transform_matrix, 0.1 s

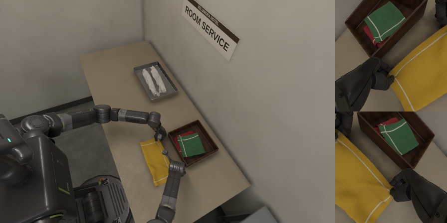R 542 -119 826, -40 0 -91, 90 18 -40, 0, tips 9 50 119, 20 52 124, 4 57 126, -12 53 122, -27 55 109. L 547 112 825, -44 0 -90, -88 18 44, 0, tips 16 -50 120, 21 -59 126, 4 -52 124, -13 -53 122, -27 -55 109. Base. Camera 325 -314 1875, 31 47 -82, 89 -45 8
right matrix: -0.163 0.900 -0.404 0.542 0.984 0.178 0.001 -0.119 0.073 -0.397 -0.915 0.826; gripper: 0.000; thumb: 0.009 0.050 0.119; index: 0.020 0.052 0.124; middle: 0.004 0.057 0.126; ring: -0.012 0.053 0.122; little: -0.027 0.055 0.109
left matrix: -0.158 -0.883 -0.442 0.547 -0.984 0.176 0.001 0.112 0.077 0.435 -0.897 0.825; gripper: 0.000; thumb: 0.016 -0.050 0.120; index: 0.021 -0.059 0.126; middle: 0.004 -0.052 0.124; ring: -0.013 -0.053 0.122; little: -0.027 -0.055 0.109
base: 0.000 0.000 0.000

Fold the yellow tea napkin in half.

right matrix: -0.163 0.901 -0.403 0.542 0.984 0.178 0.001 -0.119 0.073 -0.397 -0.915 0.826; gripper: 0.009; thumb: 0.016 0.033 0.125; index: 0.022 0.059 0.125; middle: 0.004 0.058 0.125; ring: -0.012 0.057 0.122; little: -0.027 0.059 0.110
left matrix: -0.158 -0.883 -0.442 0.547 -0.985 0.175 0.002 0.112 0.076 0.435 -0.897 0.826; gripper: 0.008; thumb: 0.014 -0.033 0.125; index: 0.021 -0.057 0.125; middle: 0.004 -0.059 0.125; ring: -0.013 -0.058 0.122; little: -0.028 -0.059 0.109
